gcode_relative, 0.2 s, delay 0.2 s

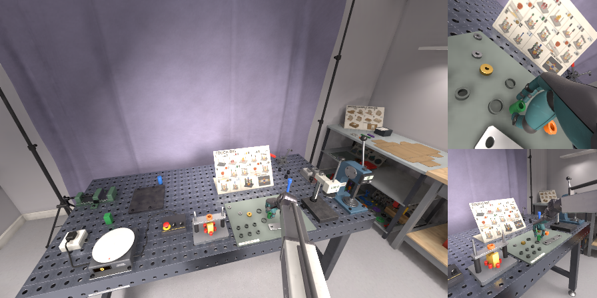R 761 -197 891, -1 1 -100, 100 9 -1, 29, tips 15 24 122, 24 66 123, 6 70 123, -9 32 78, -19 32 70. Base. Camera 45 159 1720, 88 -11 -47, -12 -99 0

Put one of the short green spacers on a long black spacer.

G91 G1 X0.0 Y0.0 Z0.0 A0.0 B0.0 C0.0 S17.2
M100 (thumb) 0.0 1.5 0.0
M100 (middle) 0.0 -2.6 0.0
